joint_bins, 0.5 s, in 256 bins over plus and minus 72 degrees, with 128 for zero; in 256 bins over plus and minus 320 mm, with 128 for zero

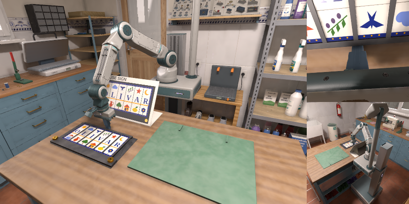R joints 28 56 18 90 -24 45 3, 581 -148 15, -11 1 -99, -2 -100 0, 0. Torso joints 604. Base. Camera 1169 424 531, -81 -40 -43, -42 90 -3

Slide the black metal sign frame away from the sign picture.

124 136 128 109 130 138 126 0 128 128 128 128
